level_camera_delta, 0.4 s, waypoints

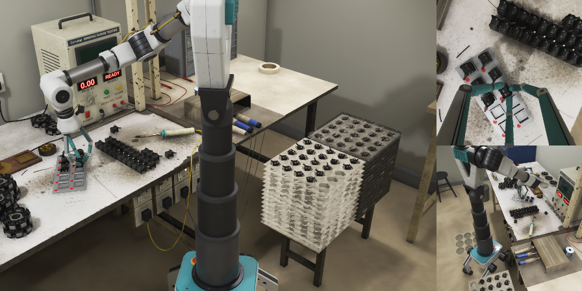R -498 976 1557, 9 99 14, 65 5 -76, 17, tips 0 -20 199, 5 3 199, -16 10 199. Base. Camera 1785, 0 51 86, 100 0 0

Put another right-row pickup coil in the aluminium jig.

R496510498496498499485t500507498i493496497m509493497 B500500500
